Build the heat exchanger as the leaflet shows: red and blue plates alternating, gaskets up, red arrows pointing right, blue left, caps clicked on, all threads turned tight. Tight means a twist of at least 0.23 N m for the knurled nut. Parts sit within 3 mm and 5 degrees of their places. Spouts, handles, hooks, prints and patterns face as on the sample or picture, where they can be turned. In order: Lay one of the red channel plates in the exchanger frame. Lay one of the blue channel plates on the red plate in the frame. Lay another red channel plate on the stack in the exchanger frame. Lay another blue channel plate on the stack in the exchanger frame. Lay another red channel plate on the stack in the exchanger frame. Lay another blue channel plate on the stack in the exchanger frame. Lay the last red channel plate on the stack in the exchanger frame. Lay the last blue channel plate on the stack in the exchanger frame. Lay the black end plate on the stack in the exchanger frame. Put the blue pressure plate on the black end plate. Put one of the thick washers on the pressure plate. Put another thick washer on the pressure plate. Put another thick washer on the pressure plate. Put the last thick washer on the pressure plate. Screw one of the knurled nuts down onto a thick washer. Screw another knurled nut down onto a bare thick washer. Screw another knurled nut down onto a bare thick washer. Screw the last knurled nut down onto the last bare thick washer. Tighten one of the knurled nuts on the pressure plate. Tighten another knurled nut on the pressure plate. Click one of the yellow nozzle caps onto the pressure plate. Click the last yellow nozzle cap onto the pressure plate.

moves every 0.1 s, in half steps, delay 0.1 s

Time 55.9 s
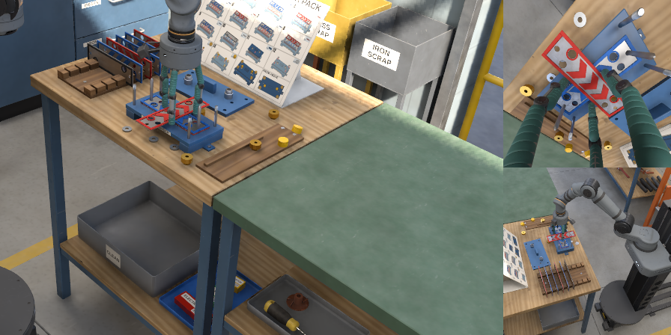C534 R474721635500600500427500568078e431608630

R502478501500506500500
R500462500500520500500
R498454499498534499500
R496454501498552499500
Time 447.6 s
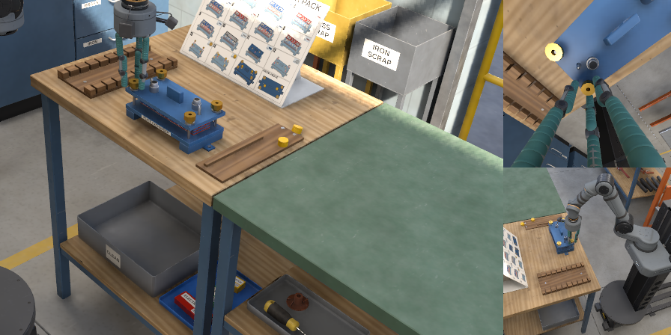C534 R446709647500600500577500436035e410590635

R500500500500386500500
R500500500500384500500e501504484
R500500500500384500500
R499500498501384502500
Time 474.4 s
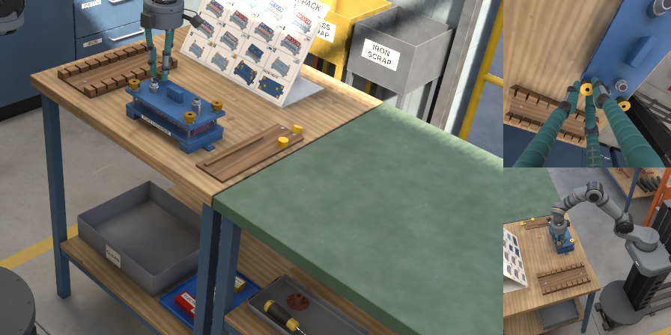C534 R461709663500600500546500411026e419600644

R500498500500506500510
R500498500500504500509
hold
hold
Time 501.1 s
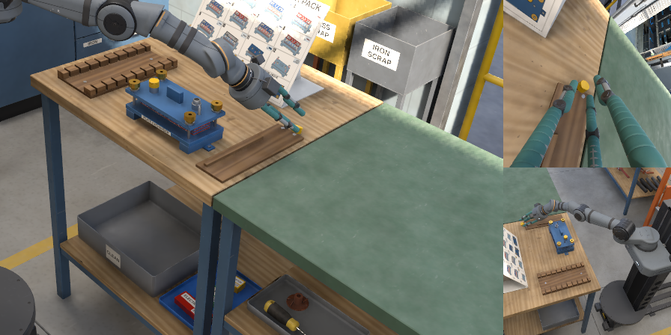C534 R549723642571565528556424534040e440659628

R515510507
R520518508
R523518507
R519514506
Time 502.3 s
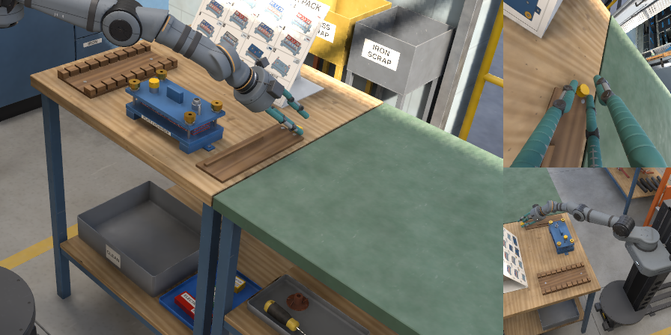C534 R552726644571565528556424534040e443662626

R507498498
R506502502
R506504502
R506506502
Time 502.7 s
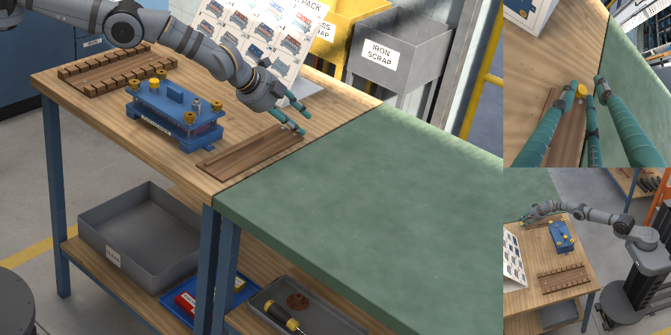C534 R553726643571565528556425534040e444662624

hold
hold
hold
hold
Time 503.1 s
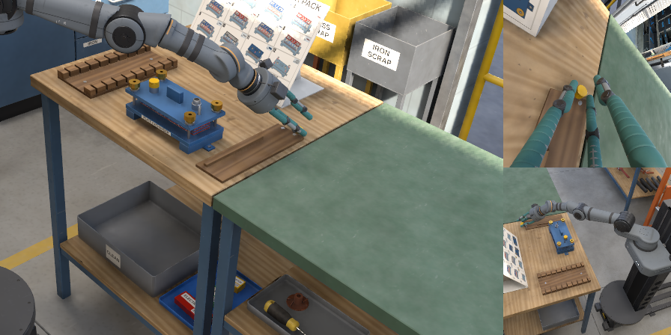C534 R554727643571565528556425534039e445664622

R499502498500500500495
R499502498500500500481
R498502501
R498500499
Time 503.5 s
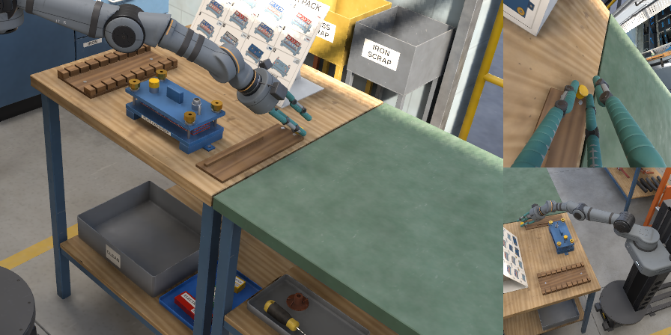C534 R554727643571565528556424534032e445664622

hold
R500500500
hold
hold
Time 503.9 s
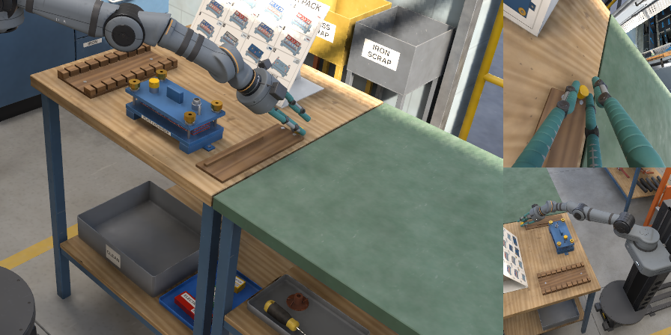C534 R553727643571565528556424534031e444663623

hold
hold
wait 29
R500490500
R500476500502500499500
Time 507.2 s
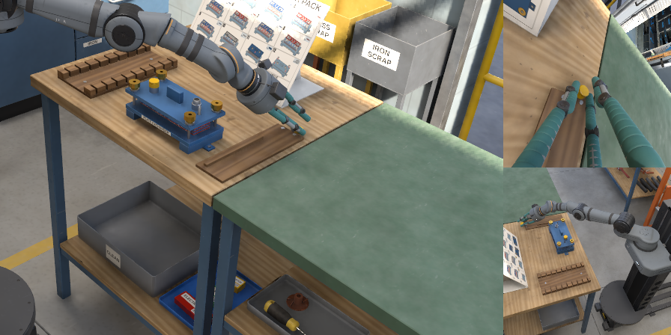C534 R553727643571565528556425534030e444663623

R495458496504500495500
R485448487506500493500e479460515
R469450470506500493500e470456503
R454462446506500493500
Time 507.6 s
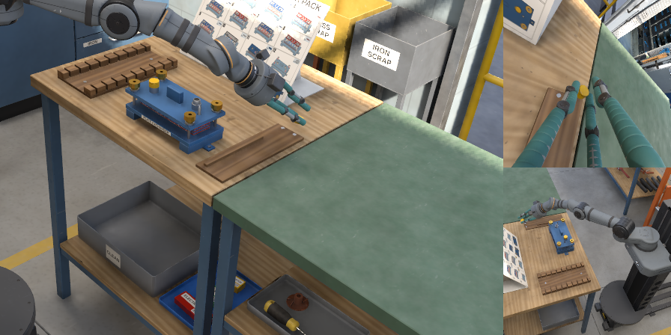C534 R552717642573561531553421531030e442658625

R437478425508500494500e447476474
R424490412509500492500e439488461
R416498406509500492500
R414502405509500492500
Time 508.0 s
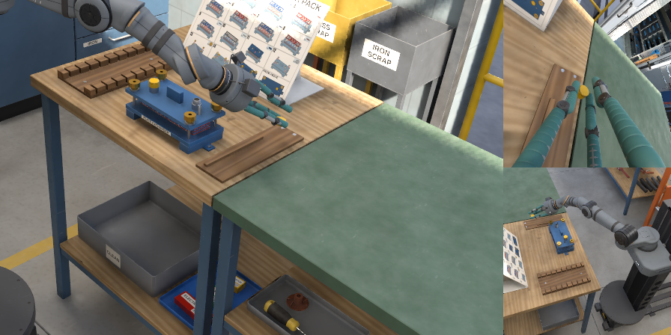C534 R537712625577554534548416526030e430653621

R414504405508500494500
R416502406510500495500
R418504406511498493500
R421508409509498492500
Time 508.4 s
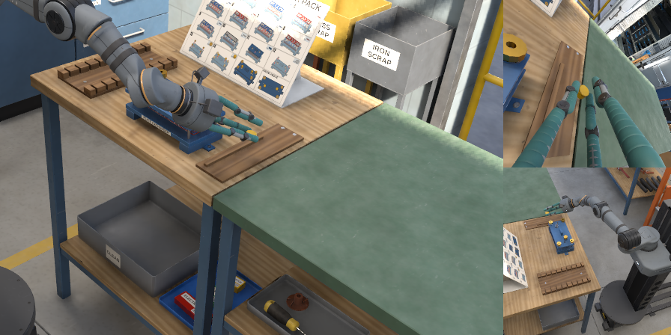C534 R519712604580547536543412520030e416654610

R433520425509498492500
R448534445508498494500
R467546465507500496500
R485546481506500495500
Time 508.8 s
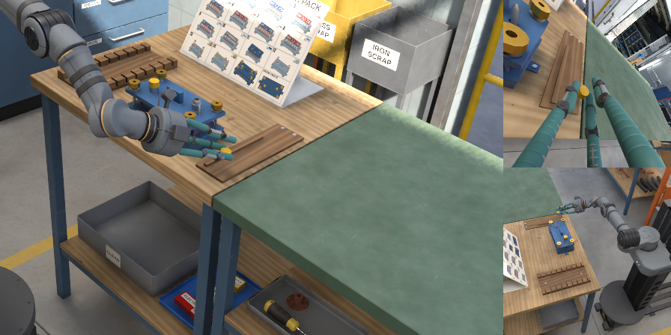C534 R505717589582540540537408516030e408660598

R495534494
R498520499
R500508500
R500502500
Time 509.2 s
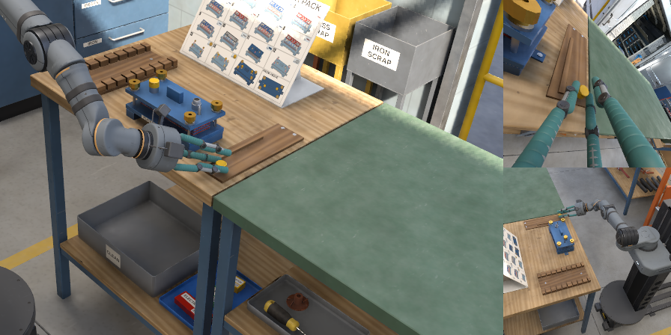C534 R504723588583538541535407514030e407667595

hold
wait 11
R500504500
R500508500
R500510500
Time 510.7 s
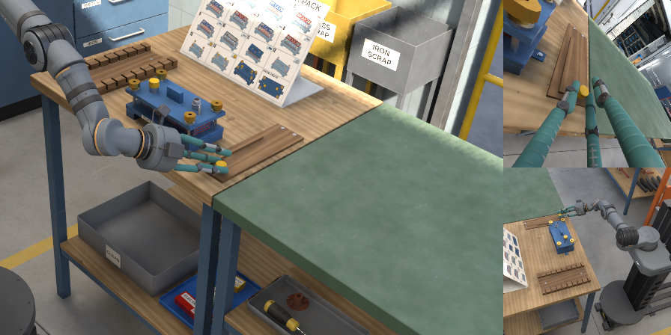C534 R504723588583538541535408514030e408667595

R500510500
R500512500
R500512500502500501510
R500500500500500500507
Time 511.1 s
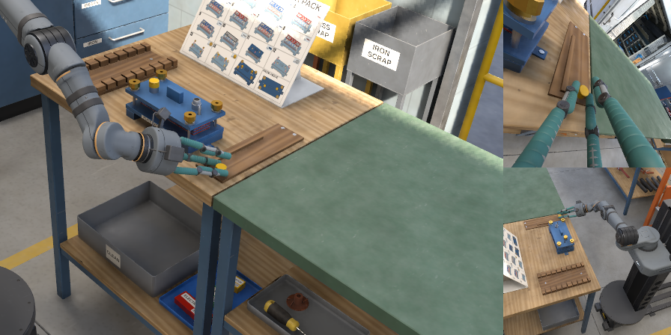C534 R504725588583538541535407514030e408669595

hold
hold
hold
hold
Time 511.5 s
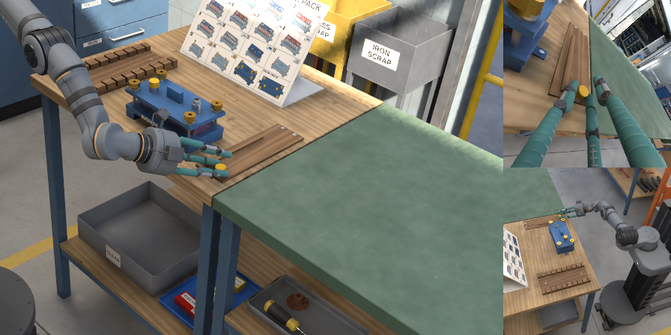C534 R504725588583537541535407514037e408669595

hold
R493498496501500502500
R484494491499500504500
R476490489493500510500
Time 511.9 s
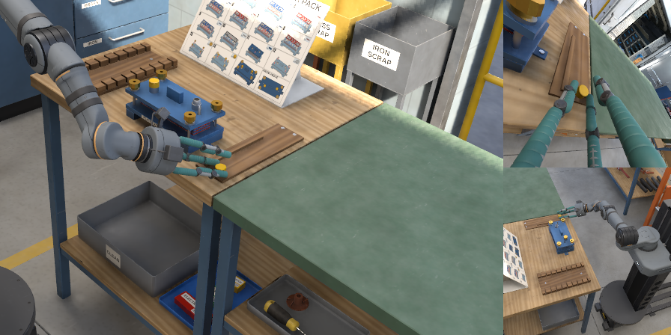C534 R503725587583538541536408514037e408668595

R478486491486498519500
R481484492479496529500
R489484495473494540503
R502486501467492548500
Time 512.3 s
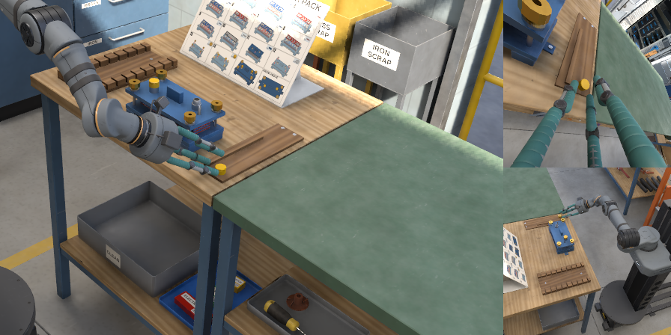C534 R499722585574557536551418525038e407657596

R515488507463492554500
R520488508465492554500
R521488506466490550500e586458526
R518492503470490545500e582486518
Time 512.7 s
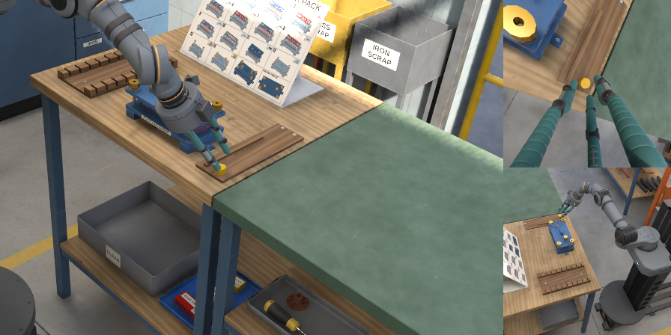C534 R501720587544587521574452547040e420638602

R513498504475492541500e574502510
R510504503478494537500e568524504
R510508503481494530500e559532499
R510510503485494523500e544536492
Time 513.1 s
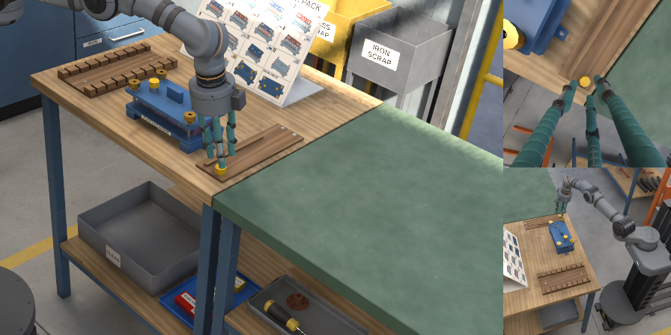C534 R504719588518598507581482556041e437638605

R503510503492496514500
R501508502496498507500
R499506502
R501502502
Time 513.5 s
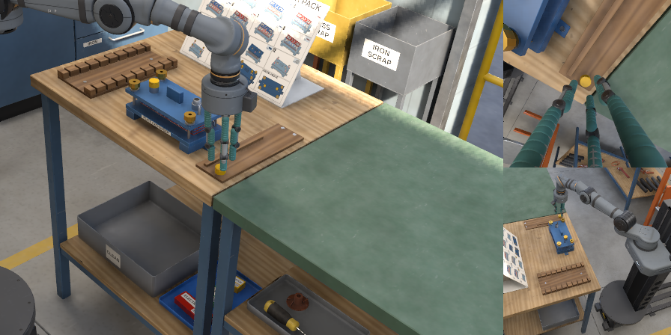C534 R505722588505600499580497559041e444644603

hold
hold
hold
R497506503500500500490
R496514505
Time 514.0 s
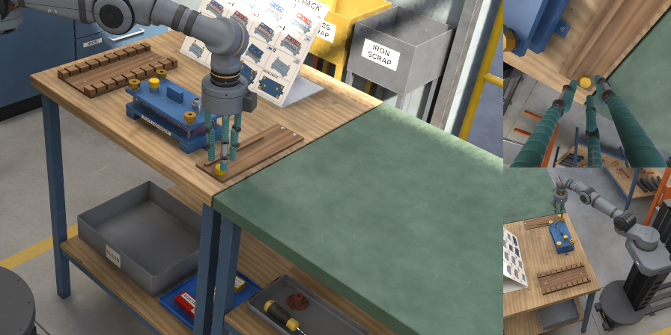C534 R505722588505600499580496559040e444644603

R498524506500498500500
R499528502
R499524502
R502514501
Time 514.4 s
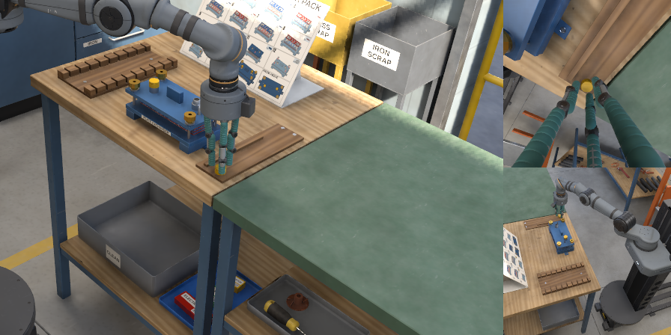C534 R504726589505600499580497560030e444646604

hold
hold
hold
R500500500500500500484
hold
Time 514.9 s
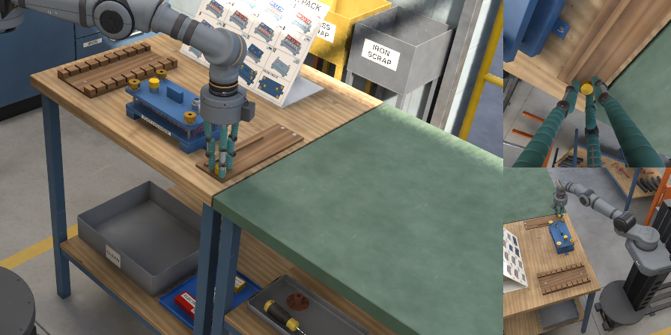C534 R504728589505600499580496560031e444648604

hold
hold
hold
hold
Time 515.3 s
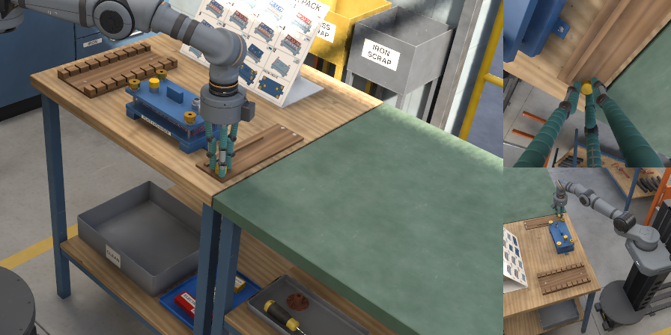C534 R504728589505600499580496560025e444648604

hold
hold
hold
hold
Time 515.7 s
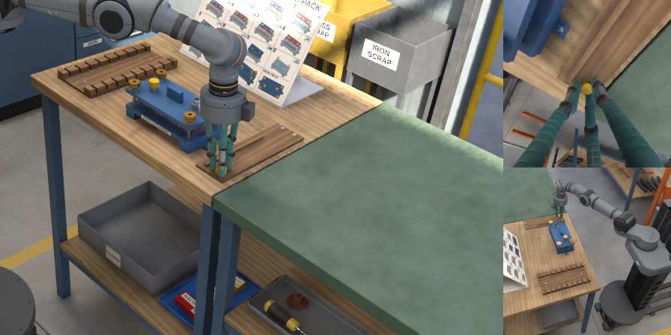C534 R504728589505600499580496560024e444648604

R498488499500494500500
R498474501500486500500
R495452511499476502500
R488436519499466502500
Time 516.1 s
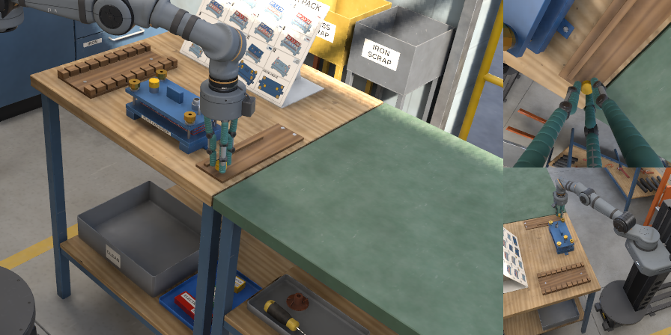C534 R504724589505600499575496566024e443645604

R480430544501458502500
R471430569501452502500
R464436592499450502500
R458444604499450502500
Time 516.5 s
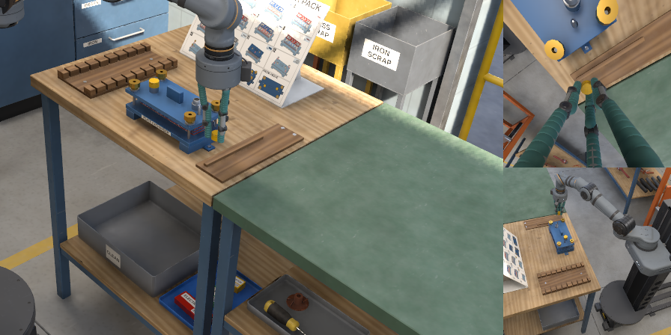C534 R499709600505600501550496587024e440630611

R458454604499452502500
R462464593499454502500
R470480570501462502500
R481494549501472502500
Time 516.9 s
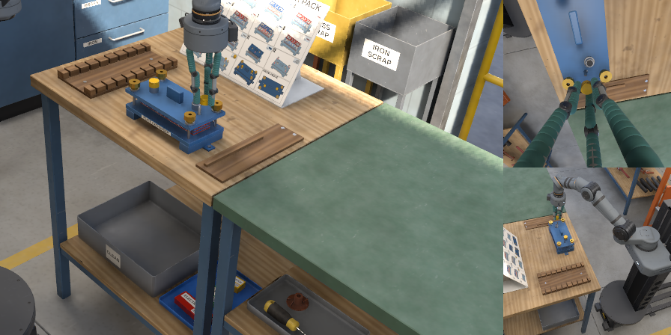C534 R490700622505600502516497599024e431615627

R493506525502484501500
R497510510500494500500
hold
hold
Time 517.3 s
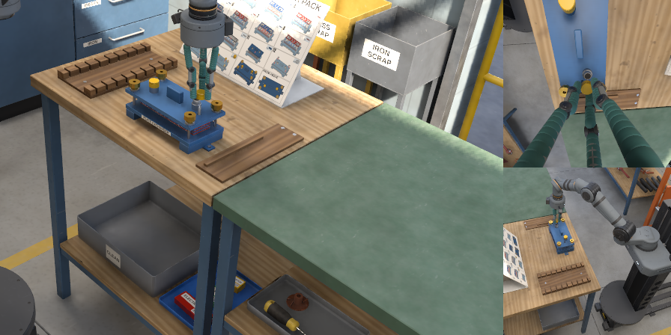C534 R488701626504600503506497600024e429613631

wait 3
R499502502
R497504503
R496506507
R495504509
